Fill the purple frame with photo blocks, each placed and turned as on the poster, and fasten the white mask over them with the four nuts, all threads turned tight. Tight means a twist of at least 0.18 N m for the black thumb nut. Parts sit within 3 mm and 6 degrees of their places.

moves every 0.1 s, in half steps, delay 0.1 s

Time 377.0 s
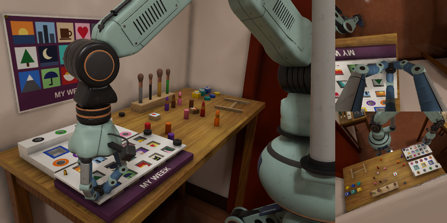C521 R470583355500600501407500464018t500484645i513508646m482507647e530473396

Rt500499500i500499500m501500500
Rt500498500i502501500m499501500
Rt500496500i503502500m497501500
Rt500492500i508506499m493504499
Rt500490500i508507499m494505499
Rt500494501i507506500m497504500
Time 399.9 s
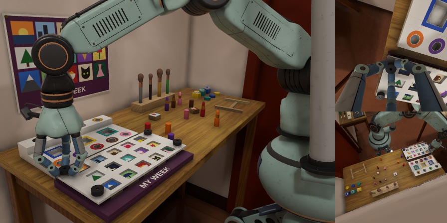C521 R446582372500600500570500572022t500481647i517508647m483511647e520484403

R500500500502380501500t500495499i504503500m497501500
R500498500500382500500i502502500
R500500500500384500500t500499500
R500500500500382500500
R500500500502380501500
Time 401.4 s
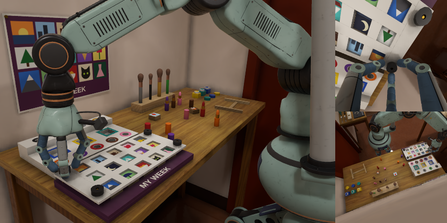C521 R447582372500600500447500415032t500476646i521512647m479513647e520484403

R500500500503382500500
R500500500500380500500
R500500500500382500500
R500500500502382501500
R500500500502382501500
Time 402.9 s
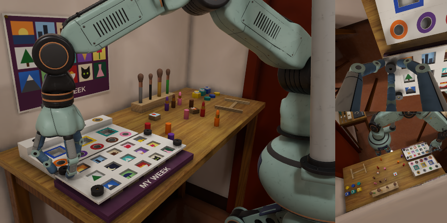C521 R447582372500600500598500520032t500476646i521512647m479513647e520484403

Rt500504500i496498500m505497500
R499502502500508500500t500504500i496498500m504498500
R499500502500550500500t500504500i496498500m499500500
R500500500500594500500t500504500i496498500
R500502500498614499500t500501500i498499499m503497499
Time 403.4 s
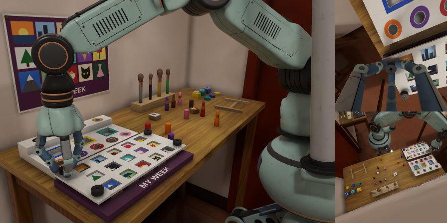C521 R446582372500600500600500493022t500482647i516509647m482512647e520485403

R500502500498618499500t500503498i493498497m509493496
R498500499500618500500t500506497i488496494m514491494
R498500499500618500500t500508496i486494493m515490492
R497500500498618499500i485495493
R497500500497618500500m513491493
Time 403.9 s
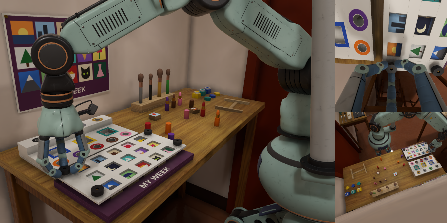C521 R447582372500600500548500412020t500483646i516507647m484510647e520485403

R497500500499618502500i485496493
R497500500500618500500i485497493
R497500500498618499500
R496500502498618499500
R496500502500618500500
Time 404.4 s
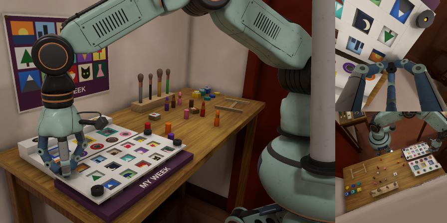C521 R447582372501600500433500426019t500483646i516507646m484510647e520485403

R496500502500618500500
R497500503499618502500i484498493m512492494
R497500503499618502500
R497500503500618500500
R499500504498618499500
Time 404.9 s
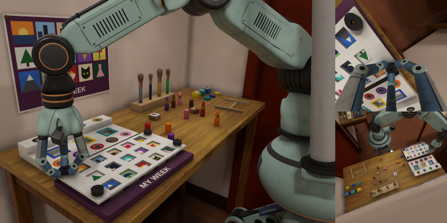C521 R447582371500600500404500528019t500483646i516508646m484509647e520484403

R499500504498618499500
R499500504500618500500
R499500504500618500500
R499500504500618500500
R500500503500618500500m514494493
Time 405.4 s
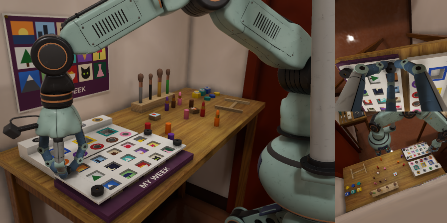C521 R446582372500600500484500599019t500482646i515508646m484509647e520485403

R500500503500618500500
R500500503500618500500
R500500503500610500500
R502500501499568502500
R502500501500526500500
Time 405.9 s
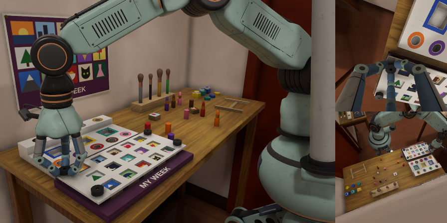C521 R446582372500600500577500564019t500483646i515508646m483509647e520485403

Rt500506497i487498494m513495494
R500500500500500500500t500505498i488499495m511496495
Rt500506497i487498494m513495494
Rt500505498i490498496m510496496
R502500501500498500500t500502500i497499499m504498499
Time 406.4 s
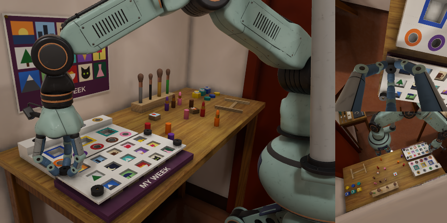C521 R446582372500600500580500560019t500483646i515508646m483509647e520485403

R502498501500488500500t500499500i501500500m499500500
R500498500500448500500t500497500i503502500m497502500
R500500500502406501500t500496500i504503500m496503500
R500500500502386501500
R500500500502382501500t500498500
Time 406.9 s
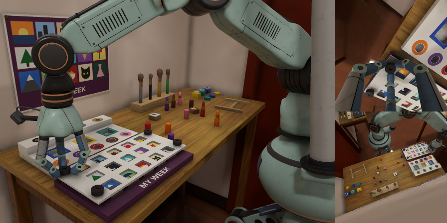C521 R446582372500600500542500591027t500479647i518510646m479511647e520485403

R500500500500382500500i502501500m500501500
R500500500501382498500t500499500i502501500
R500500500502382501500t500499500m501500499
R500500500502384501500t500499500i501501500
R500498500500382500500t500499500
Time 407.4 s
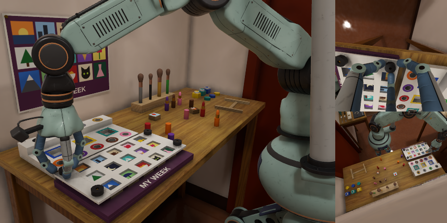C521 R446582372499600500437500578031t500477647i521512646m479512647e520484403

R500500500500380500500
R500500500502384501500
R500500500503384500500
R500500500503382500500
R500500500500382500500
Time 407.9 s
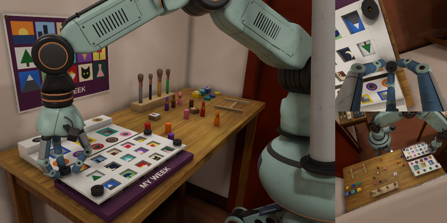C521 R446582372500600500403500477032t500476647i521512646m479512646e520485403

R500500500500382500500
R500500500502384501500
R500500500502382501500
R500500500501382498500
R500500500501382498500
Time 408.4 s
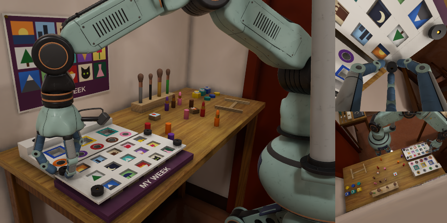C521 R446582372500600500479500402032t500476647i521512646m479512646e520484403

R500500500502382501500
R500500500502382501500
R500500500502382501500
R500500500500382500500
R500500500500382500500
